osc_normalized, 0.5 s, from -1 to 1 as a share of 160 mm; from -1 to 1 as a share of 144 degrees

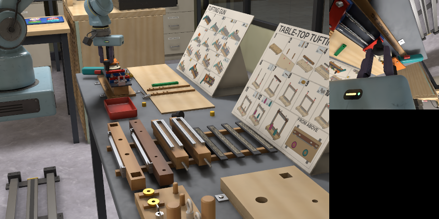R 373 214 864, 0 1 -100, -90 45 0, 24. Base. Camera 177 -1373 1218, 24 91 -33, 96 -27 -4

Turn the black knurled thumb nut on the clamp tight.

[0.074, 0.039, -0.001, 0.001, 0.002, -0.446, 0.59, 0.000, 0.000, 0.000]
